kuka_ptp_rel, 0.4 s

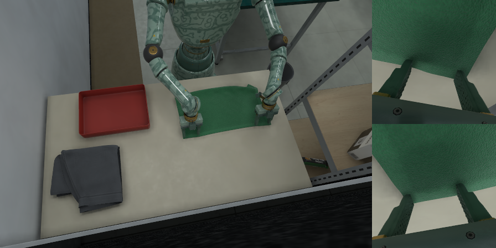R joints 84 20 -91 54 -131 68 21, 696 -183 18, 37 1 -93, -1 100 1, 66. L joints 71 21 -60 55 70 -81 -127, 697 219 19, 38 0 -93, 0 100 1, 65. Torso joints 273. Base. Camera 1070 -346 1136, -36 12 -93, 18 98 6

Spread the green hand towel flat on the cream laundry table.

R: PTP_REL {A1 -0.03, A2 -0.11, A3 0.03, A4 -0.23, A5 0.07, A6 -0.04, A7 -0.13}
L: PTP_REL {A1 0.03, A2 -0.10, A3 0.01, A4 -0.23, A5 -0.01, A6 0.08, A7 -0.14}
SET_base({forward 8.9, left 0.0, turn_left 0.00})
